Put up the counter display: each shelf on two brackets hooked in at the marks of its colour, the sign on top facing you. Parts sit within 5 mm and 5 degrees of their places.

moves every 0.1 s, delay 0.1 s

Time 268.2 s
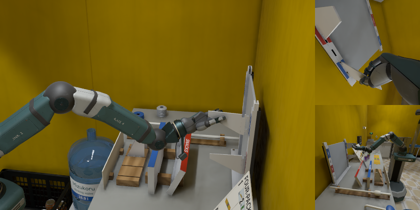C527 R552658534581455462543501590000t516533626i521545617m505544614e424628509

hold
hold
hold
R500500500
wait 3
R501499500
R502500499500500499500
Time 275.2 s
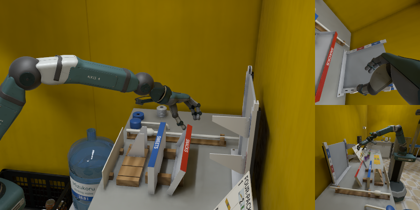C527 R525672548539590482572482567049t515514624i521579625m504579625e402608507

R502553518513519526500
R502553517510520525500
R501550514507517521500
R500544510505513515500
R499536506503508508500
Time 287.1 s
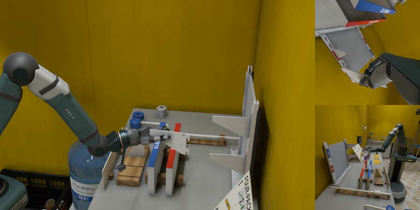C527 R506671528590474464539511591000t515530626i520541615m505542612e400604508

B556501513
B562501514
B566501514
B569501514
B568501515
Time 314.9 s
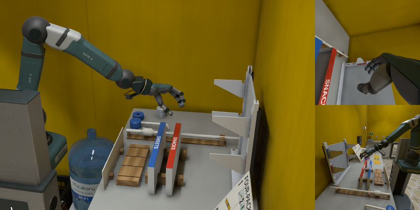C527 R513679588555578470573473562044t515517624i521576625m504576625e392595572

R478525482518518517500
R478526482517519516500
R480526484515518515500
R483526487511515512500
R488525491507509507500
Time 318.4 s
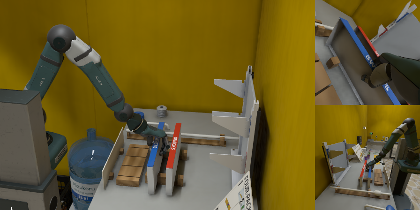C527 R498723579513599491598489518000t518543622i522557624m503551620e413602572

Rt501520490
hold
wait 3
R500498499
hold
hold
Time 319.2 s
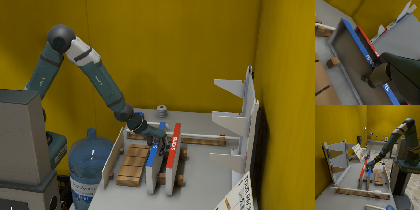C527 R498723579513599491598489518000t518543622i521557624m503551620e413602572

hold
R500487500
R500476500
R499467500
R499462500500500499500
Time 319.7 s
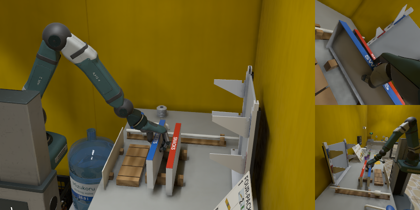C527 R498717579513599491598489518000t518543622i521557624m503551620e409600572

R500454500500499498500
R500447500499499496500
R499444500499499494500
R500444500500499492500
R502445499499499487500
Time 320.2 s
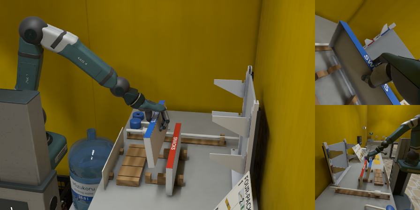C527 R498692579520597490596482520000t518543622i521557624m503550620e391594571

R504447499499499482500
R504453499498498478500
R505458499498498476500
R506460498498499474500
R507460498498499474500
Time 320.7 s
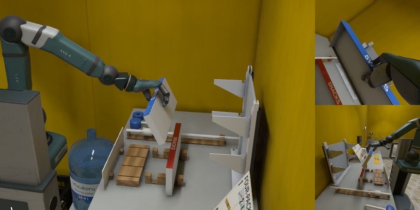C527 R502666578554584489583450523000t518542622i521557624m503550620e374593570

R507460498497499474500
R507461499497500474500
R508462499497500474500
R511464498497501475500
R521472497497501477500
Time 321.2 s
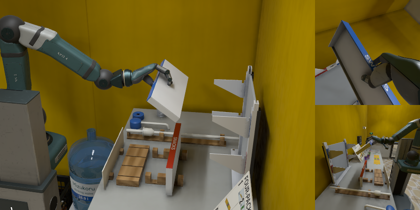C527 R507645577586550486551418527000t518542622i521557624m503550620e372593570

R530482496498502479500
R536493495498502484500
R536500494499502488500
R534503494499502490500
R534504494499502491500
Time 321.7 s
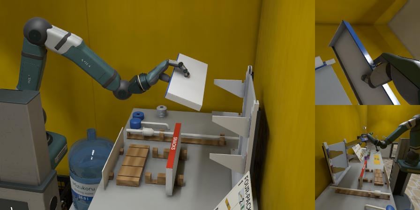C527 R524638575596522482526408528000t518542622i521557624m503550620e394595571

R534504495499502492500
R533504495499501492500
R529504496499501493500
R524504496499501494500
R514501498
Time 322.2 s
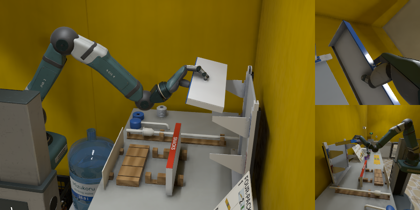C527 R541640572597508479514405529000t518542622i521557624m503550620e416603570

R504499499500500498500
hold
hold
hold
hold
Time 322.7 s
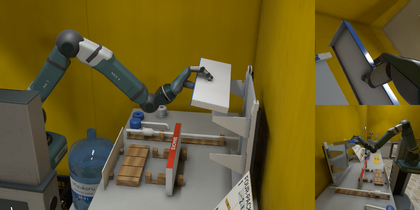C527 R544640572598505479512405529000t518542622i521557624m503550620e421606570

hold
R507504500499501499500
R515510499498501498500
R521515499497502498500
R520514499497502497500
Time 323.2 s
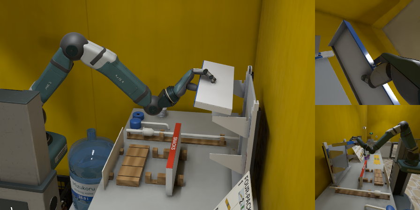C527 R548643571597504477511406531000t518542622i521557624m503550620e424608570

R515513500
R511512500499501498500
R508510499499501498500
R506509499
R506505499501500499500
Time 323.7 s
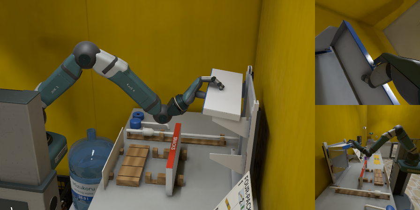C527 R555650571597499475508406534000t518542622i521557624m503550620e434616570

R508502498502499499500
R509501497502499499500
R508501496502499499500
R505503497502499499500
R502505498502499498500
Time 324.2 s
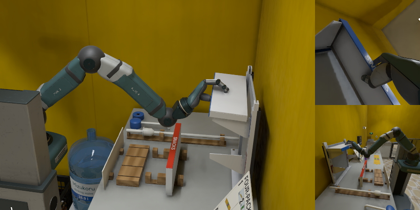C527 R559651570597498476506405531000t518542622i521556623m503550620e438620570

R501505498502499496500
R502504498502499496500
R501505499501500495500
R500506500500500495500
R498506500499501496500
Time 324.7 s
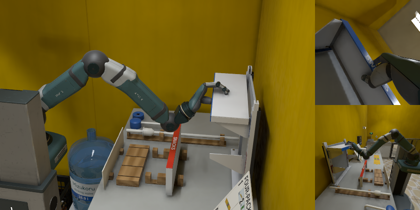C527 R559653569597492478498404529000t518543621i521557624m503551620e442624570

R497506501499501497500
R497506501500500498500
hold
hold
hold
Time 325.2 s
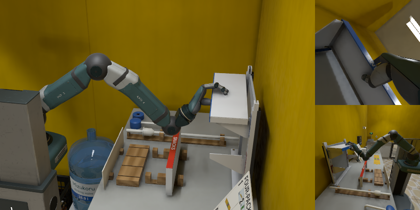C527 R559653569597487477494405529000t518544621i521558624m502552621e444627570

R499502501
R498497501
R497496501
R497497501
R498500500
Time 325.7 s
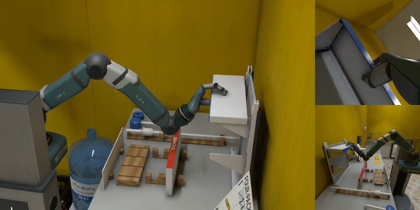C527 R558654570597488478495405529000t518543621i521557624m503551620e443626570

R499502500
R500503500
R501502500
R500501499
hold
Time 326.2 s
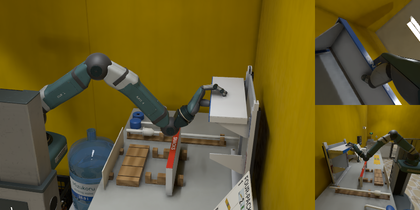C527 R558655570597487478494405529000t518543622i521556623m503551620e444626570

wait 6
R499500499
hold
hold
hold
R500499499500500500500t500510496i500494498m501496498
Rt501500500i500499500m500499500
Rt500498500i500502500m500502500
Rt500497500i500504500m499504500
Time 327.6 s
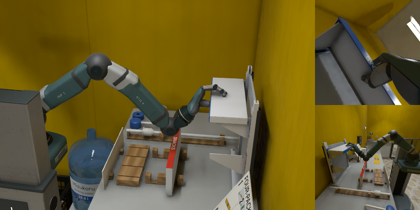C527 R558655570597488477495405530000t518541622i522557624m502552621e444627570

Rt499488501i500512501m499512502
Rt497474501i500520501m500522503
Rt497477501i500516501m500520503
Rt498487501m502513502
Rm502506502
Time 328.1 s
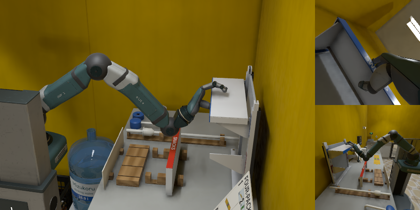C527 R558655570597487477494405529039t516519624i522575625m502572624e444626570

Rm502503501
Ri499501500
hold
R499501500
R498501501
R497502501
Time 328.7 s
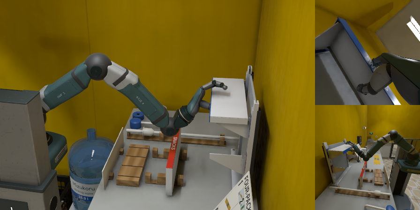C527 R558656570597487477495405529047t515515624i521578625m504578625e444627570

R495502501
R492502501
R489502501500500501500
R486503502500500502500
R484502503500500502500
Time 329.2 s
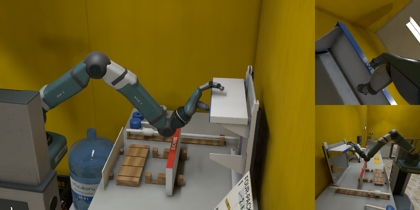C527 R554657570597488478495405530047t515515624i521578625m504578625e442625570

R481501503499500503500
R478500503499500503500
R474500504500500505500
R471500504500499508500
R472503504500499513500
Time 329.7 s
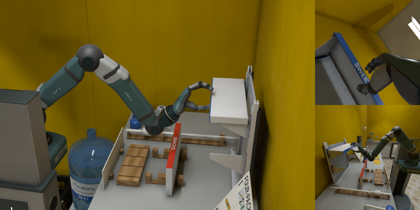C527 R543658572597494478501405530047t515515624i521578625m504578625e436618571

R477510503501498520500
R481518503503498525500
R484521503504498528500
R486522502504498530500
R486523502505499530500
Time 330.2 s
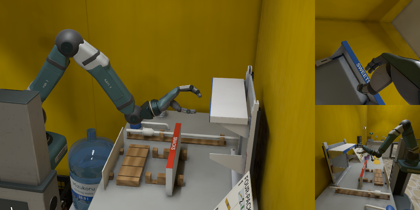C527 R532666574594530481534410528048t515515624i521578625m504578625e418604571

R486523502505499530500
R487524503504500530500
R488524503504500530500
R488525503504501530500
R487526502504502531500
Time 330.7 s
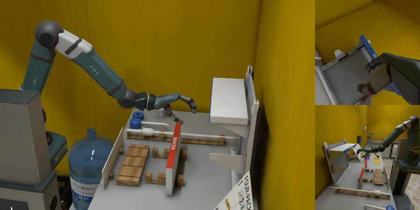C527 R524680575565575486576438523048t515515624i521578625m504578625e403598571

R487527503504502530500
R487528503503502527500
R488529503502502524500
R491527502502502517500
R494525501501501509500
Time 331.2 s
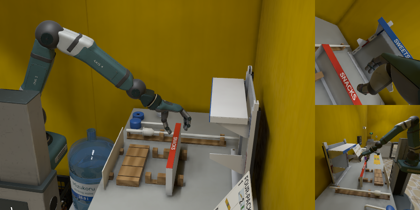C527 R515695576520597490597482517048t515515624i521578625m504578625e405598571

R496518500
hold
hold
R500500500
hold
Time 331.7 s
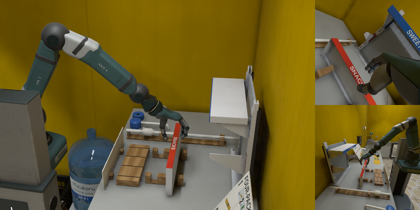C527 R513703577513599491598489516048t515515624i521578625m504578625e409600571

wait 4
R501500501
hold
hold
hold
R500510500t500512500i500489500m500488500
R501521500
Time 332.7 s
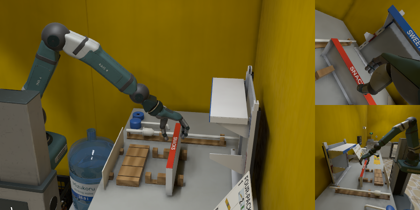C527 R513703577513599491598489516047t515516624i521578625m504578625e409600571

R501527500t500512500i500489500m500488500
R502527500t500502500i500499500m500499500
R502526500t500505498i500497499m500498499
R503525500t500507498i500495499m500497499
R503522500t500508498i500494499
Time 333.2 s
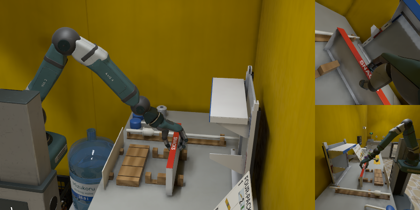C527 R514717577512599491598489516022t515529624i521566625m504566625e417604571

R502519500t500498501i500500501m500501500
R501511500t500503500i500498500m500498500
Rt501512497i500492498m500495499
Rt502520493i500487495m500492497
Rt500498500i500501500m500501500
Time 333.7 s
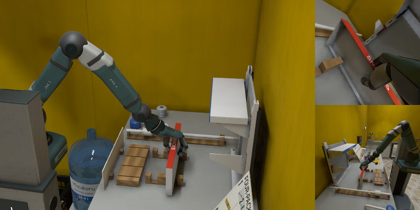C527 R515723577513599491598489516005t516540622i521559624m504561624e423607572

Rt499488504i500507503m500504502
Rt500500503i500490497m501490495
R500500500t502514497i500489496m500489495
Rt503518494i500488496m500489494
Rt504522490i499489495m500490493
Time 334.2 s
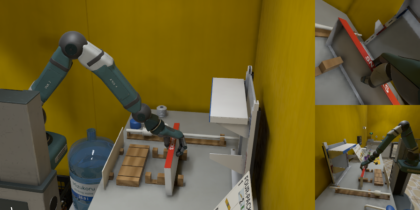C527 R515723577513599491598489516000t516540624i521555623m504552620e423607572

Rt503522489m501490493
Rt502522489i499489495
Rm503492495
hold
hold
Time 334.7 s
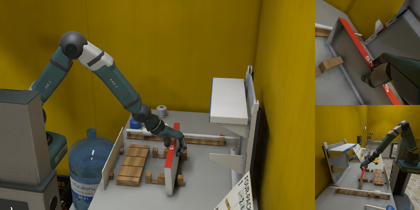C527 R515723577513599491598489516000t518541623i522555623m505551619e423607572

hold
R500489500
R500477500
R500468500
R499464500500500499500
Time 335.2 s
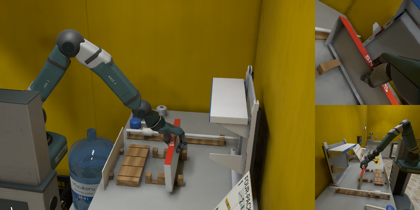C527 R515718577513599491598489516000t520541623i522555623m508551619e420606571

R499457500500500496500
R499451500500499493500
R499453500499499487500
R500460500498498481500
R501471499497498478500
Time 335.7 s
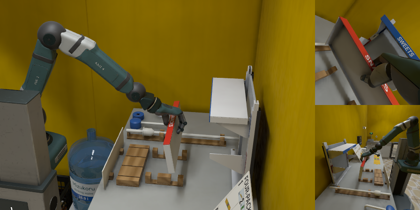C527 R515695577527596490595475518000t520541623i522555623m508551619e406599571

R502479499497498476500
R503483499497498476500
R503484500497499476500
R503484500497499475500
R503484499497499475500
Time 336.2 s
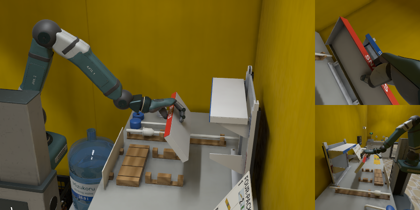C527 R518684576565575487575438523000t520541623i522555623m508551619e402597571

R504485499497500475500
R505485499497500475500
R510488498497501477500
R516492497497501478500
R524498496498501480500
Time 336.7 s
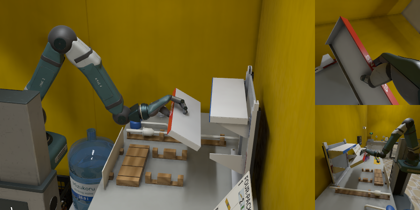C527 R523676575590539483543414527000t520541623i522554623m508551619e414602571

R529503495498502482500
R531505494498502485500
R531506494499502487500
R528505495499502489500
R523505496499501491500
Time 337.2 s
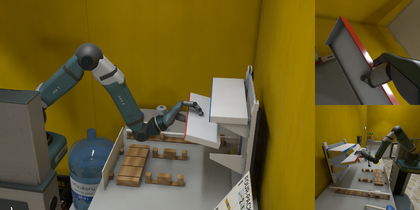C527 R539677573597512480518406529000t520541623i522554623m508551619e436618571

R513502498499501495500
hold
hold
R499499500
hold
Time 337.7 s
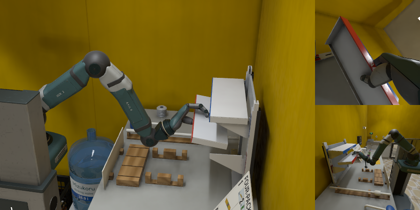C527 R543678572598506479512405530000t520541623i522554623m508551619e442625571

hold
hold
hold
R507504499500500498500
R515510497499501497500
R520514496498502497500
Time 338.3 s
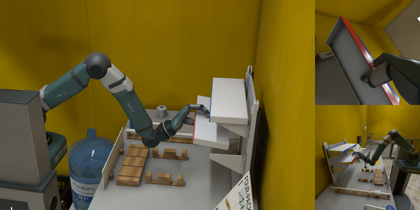C527 R545679572598504478511405530000t520541623i522554623m508551619e443626571

R519514496499502497500
R514513497499501497500
R511512498
R508510499500500499500
R505508499500500498500
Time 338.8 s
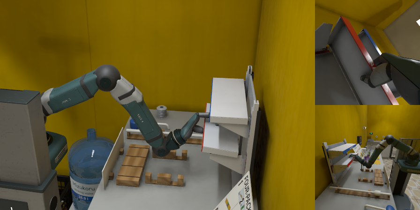C527 R554686570597500476507405532000t520541623i522554623m508551619e451637570

R506505499
R509503499501500500500
R509500499
R508501498502499500500
R505503499502499499500
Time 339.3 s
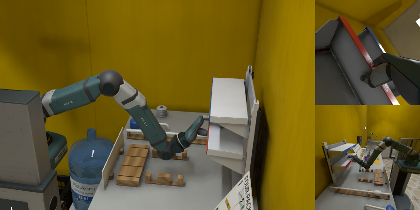C527 R558689569597499476506405531000t520540623i522554623m508551619e453642570

R502504499501499498500
R501504500501499497500
R501503500501499497500
R500502500500500497500
R497503500500500497500
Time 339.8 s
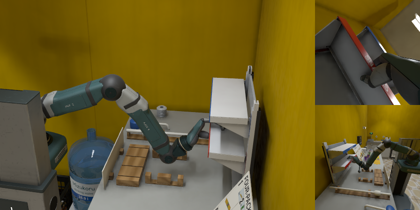C527 R559691569597495478502404529000t519540623i522554623m508551619e455647569

R497504500500500495500
R499504501499500494500
hold
R499500500
hold
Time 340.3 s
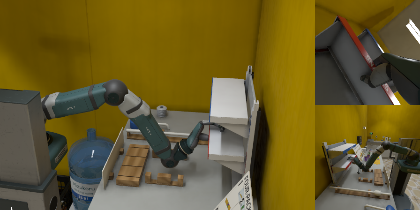C527 R558692570597488477495405530000t519540623i522554623m508551619e457652570

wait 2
R500500500t500512495i499495498m499495497
Rt500499500i500499500m500499500
Rt500498500i500502500m500502500
R500500499500500500500t500496500i500504500m501504500
Rt498487500i500513501m502513502
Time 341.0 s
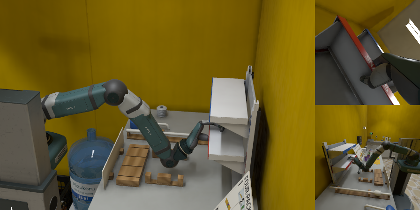C527 R558692569597488477495405529001t520538623i522555623m508552619e457652570

Rt497481501i500519502m501516504
Rt497486501i500513502m499514505
Rt497493501m497509504
Ri499501501m497505502
Ri499501500m497503501
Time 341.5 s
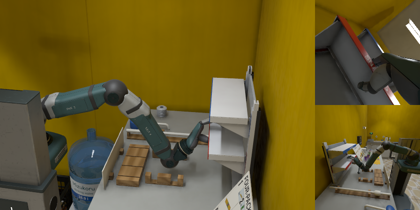C527 R558692569597488477495405529036t516520624i522572625m507571625e457652569

Rm498502500
hold
R499500500
R498501501
R497502501
R495503501
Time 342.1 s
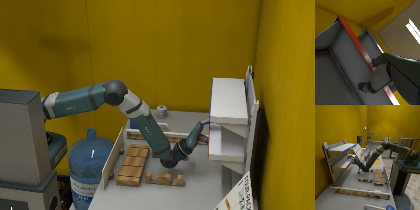C527 R558693569597488477495405529038t515520625i521573625m504573625e457652570

R492503501
R489503502
R486503502500500501500
R483503502500500502500
R480502503500500503500
